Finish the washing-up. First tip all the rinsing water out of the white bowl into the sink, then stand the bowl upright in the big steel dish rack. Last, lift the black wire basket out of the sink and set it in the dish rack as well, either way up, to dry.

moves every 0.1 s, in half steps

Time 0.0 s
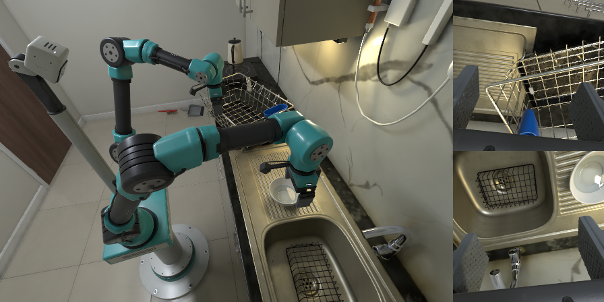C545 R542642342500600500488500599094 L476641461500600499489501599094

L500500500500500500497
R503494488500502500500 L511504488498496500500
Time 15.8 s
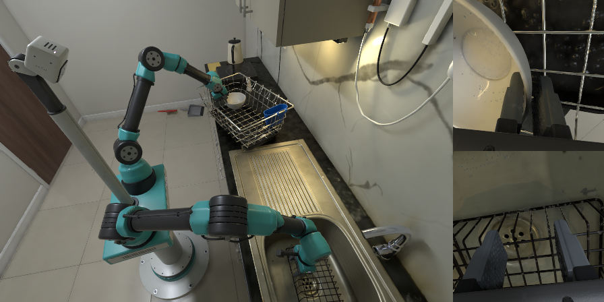C545 R552750320479598498492500600051 L480698557531595509409533474013

hold
hold
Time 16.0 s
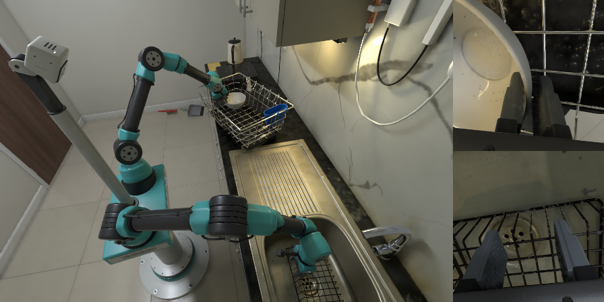C545 R552750320479598498492500600051 L480698557531595509409533474013

hold
hold
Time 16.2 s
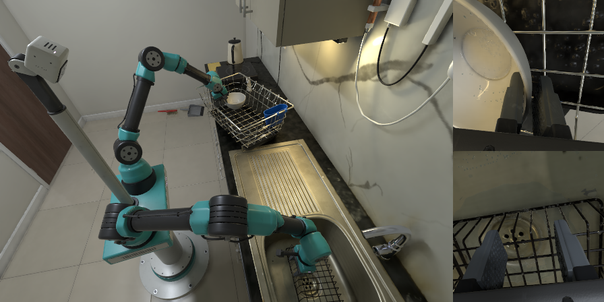C545 R552750320479598498492500600051 L480698557531595509409533474013

hold
hold
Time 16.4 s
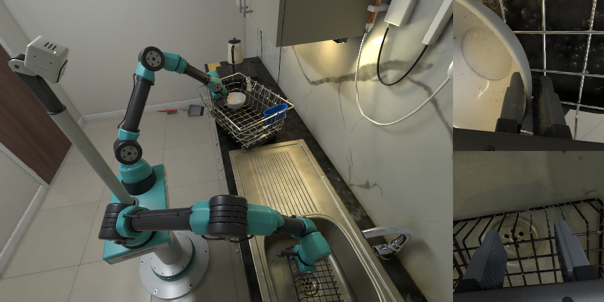C545 R552750320479598498492500600051 L480698557531595509409533474013

hold
hold
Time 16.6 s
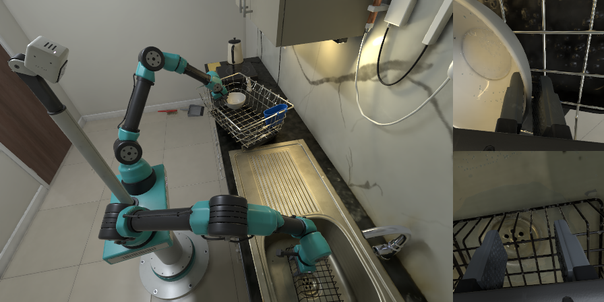C545 R552750320479598498492500600051 L480698557531595509409533474013

hold
hold
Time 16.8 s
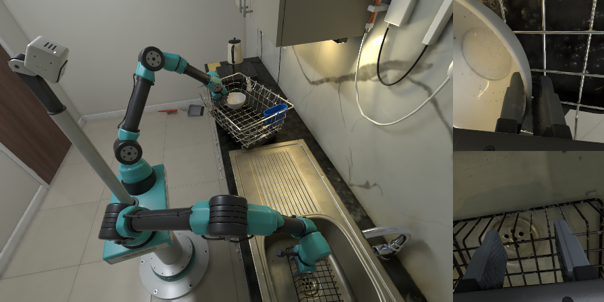C545 R552750320479598498492500600051 L480698557531595509409533474013

hold
hold
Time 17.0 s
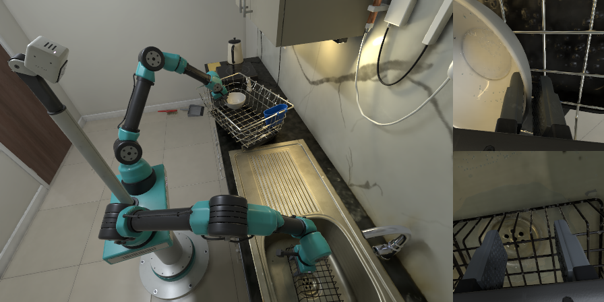C545 R552750320479598498492500600051 L480698557531595509409533474013

hold
hold
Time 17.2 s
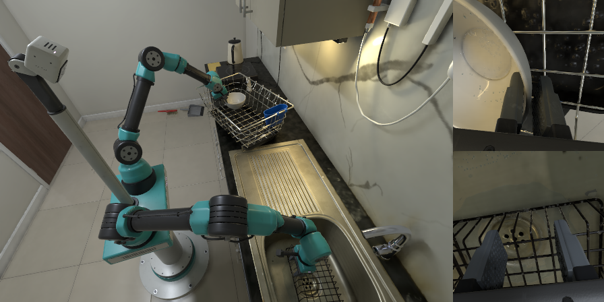C545 R552750320479598498492500600051 L480698557531595509409533474013

hold
hold
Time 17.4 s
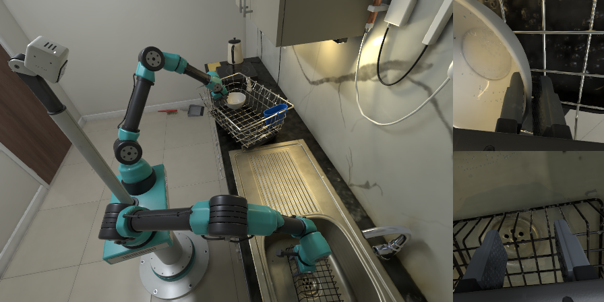C545 R552750320479598498492500600051 L480698557531595509409533474013

hold
hold
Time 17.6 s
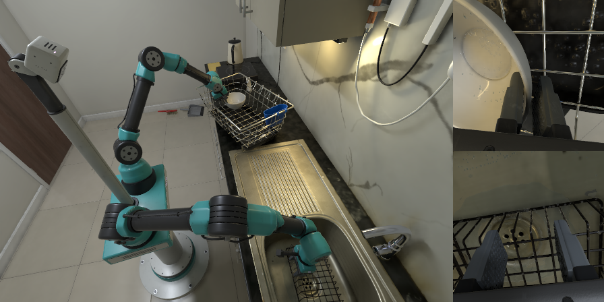C545 R552750320479598498492500600051 L480698557531595509409533474013

hold
hold
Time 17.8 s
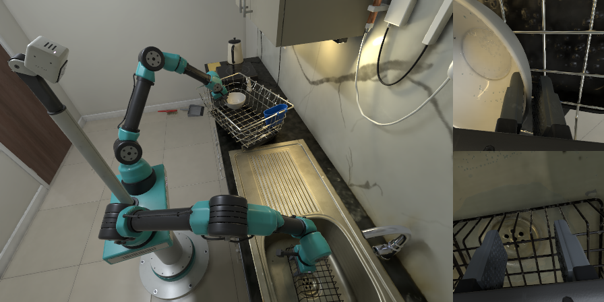C545 R552750320479598498492500600051 L480698557531595509409533474013

hold
hold
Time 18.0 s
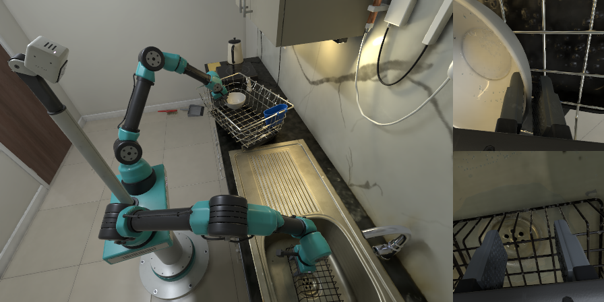C545 R552750320479598498492500600051 L480698557531595509409533474013

hold
hold
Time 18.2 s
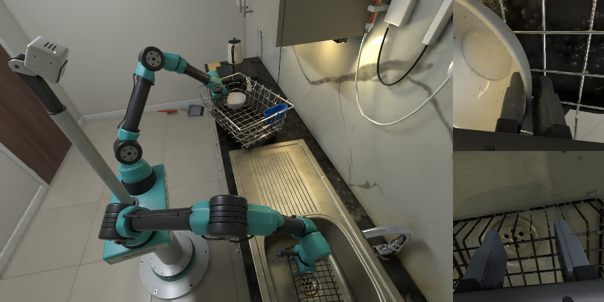C545 R552750320479598498492500600051 L480698557531595509409533474013

L500500500500500500521
hold
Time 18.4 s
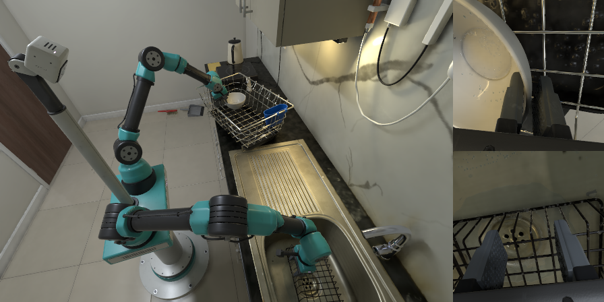C545 R552750320479598498492500600051 L480698557531595509409532474016

hold
hold
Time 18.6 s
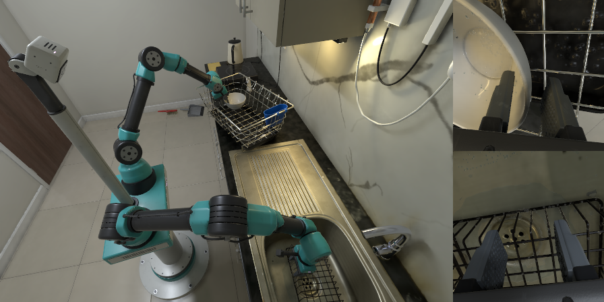C545 R552750320479598498492500600051 L480698557531595509409533474034

hold
hold
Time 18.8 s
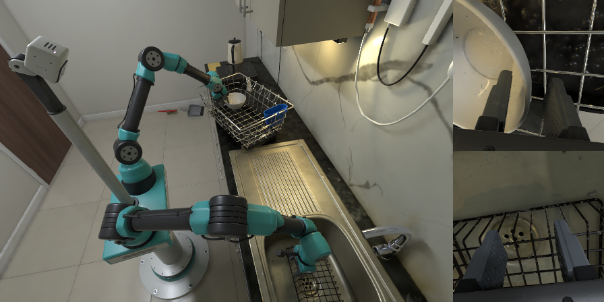C545 R552750320479598498492500600051 L480698557531595509409533474034

hold
hold
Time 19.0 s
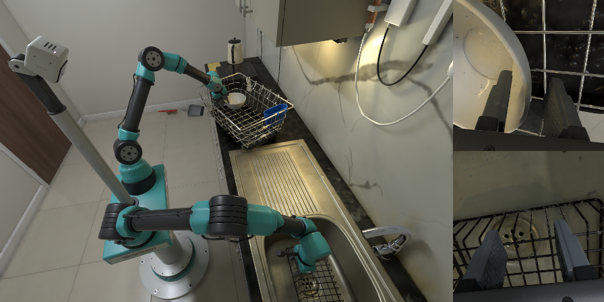C545 R552750320479598498492500600051 L480698557531595509409533474034

hold
hold
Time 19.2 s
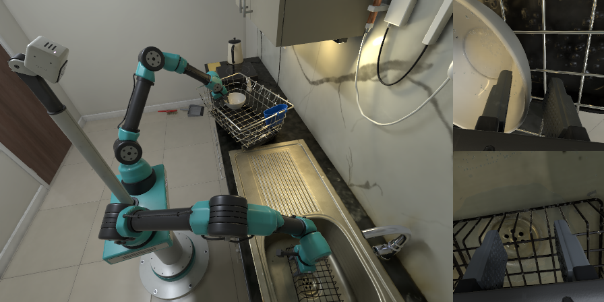C545 R552750320479598498492500600051 L480698557531595509409533474034

L500502500
hold
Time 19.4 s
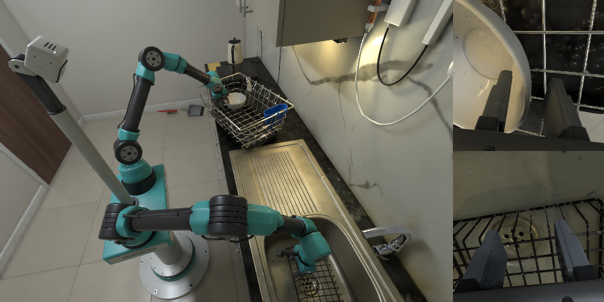C545 R552750320479598498492500600051 L480698557531595509409533474034

hold
hold
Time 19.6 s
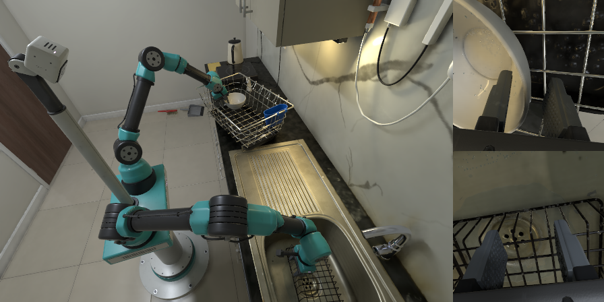C545 R552750320479598498492500600051 L480698557531595509409533474034

R496516501 L494480499
R494532500 L486458497
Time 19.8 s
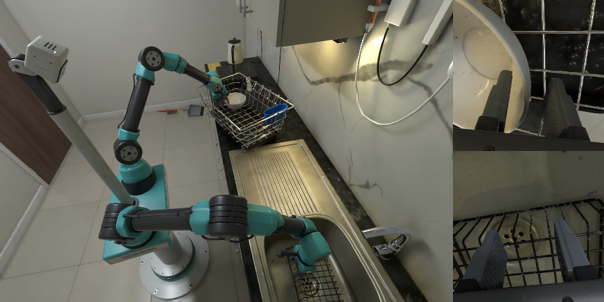C545 R552751320479598498492500600051 L479696557531595509409533474034

R492540500 L481444493
R492536500 L478440490500500500505
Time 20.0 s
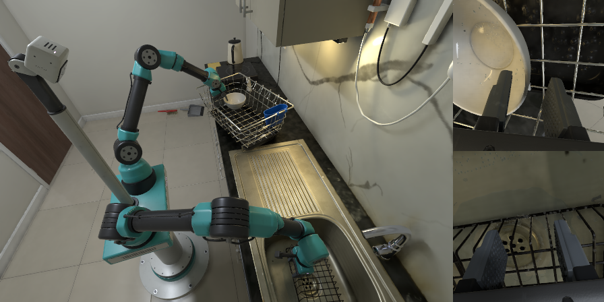C545 R551755320479598498492500600051 L477690556531594509409533474034

R492534498 L477428486
R494534499 L472420480500500502510
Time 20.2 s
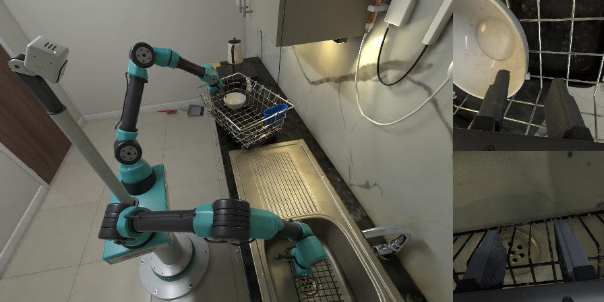C545 R550759320479598498492500600051 L474682555532594509409533474039

R494532500 L469416476
R494530500 L468414473500500500505
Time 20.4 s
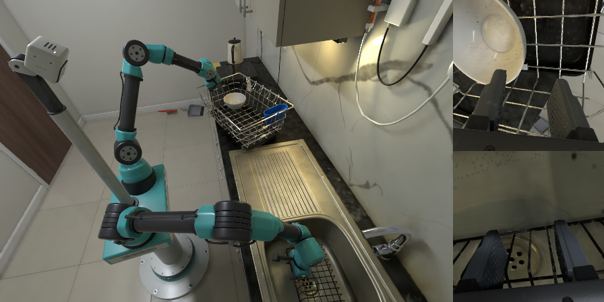C545 R549763320479598498492500600051 L471673552531595509409532474045

R496516499 L468416471
R500506500500502500460 L471424474
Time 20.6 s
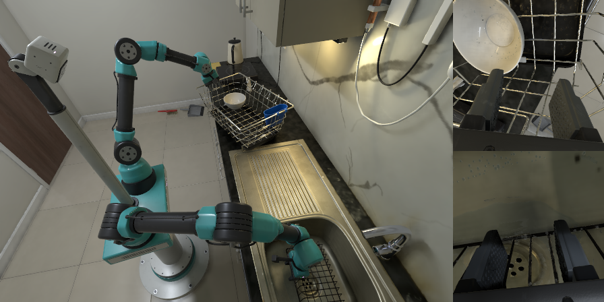C545 R549765320479598498492500600051 L468664549532594509409533475050

R500500500500502500460 L478438480
R500500500500500500460 L485458486
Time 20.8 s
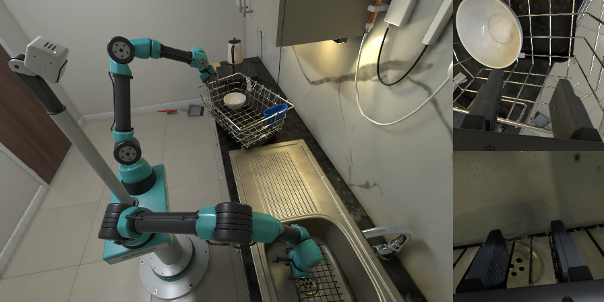C545 R549765320479598499493500600045 L465657547531594509409533475050

R500500500500500500490 L492478492
R500500502498500500490 L496494499500500500503
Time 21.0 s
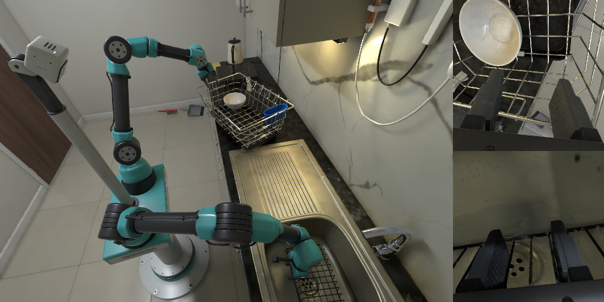C545 R549765320479598499493499600045 L464654545531594509409533475050

R500500502498500500490
R500500500 L500500500
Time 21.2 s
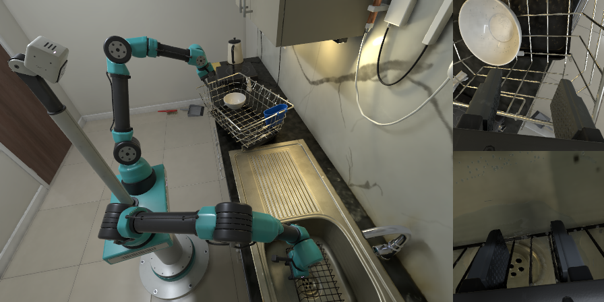C545 R549765320479598499493500600045 L464654546531594509409533475053

hold
hold
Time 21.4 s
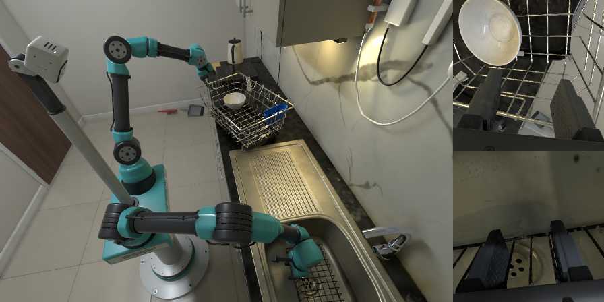C545 R549765320479598499493500600045 L464654545531595509409533475053

hold
hold
